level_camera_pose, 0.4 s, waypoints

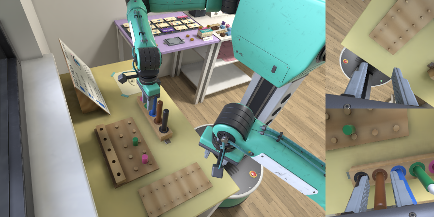R -17 570 564, 1 100 0, -46 0 89, 34. L 201 532 308, 10 98 15, -84 0 54, 40. Base. Camera 733, 6 72 69, 100 -8 0
R496643391501600500454500589034 L550633327510598515416500554040 B500500500

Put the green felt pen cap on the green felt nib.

R486667369500600500454500589034
